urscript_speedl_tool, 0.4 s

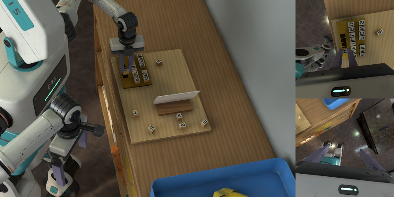R -142 1197 705, 0 100 0, -37 0 -93, 128. L 5 1437 1295, 0 100 0, 97 0 23, 21. Base. Camera 1507, 5 78 62, 100 -7 0

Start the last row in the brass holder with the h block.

speedl(in_tool([0.000, 0.000, 0.000, 0.00, 0.00, 0.00]), a=5) # right
rq_move(0) # right
speedl(in_tool([0.000, 0.000, 0.040, 0.00, 0.00, 0.00]), a=5) # left
rq_move(255) # left
set_base([0.000, 0.000, 0.000])
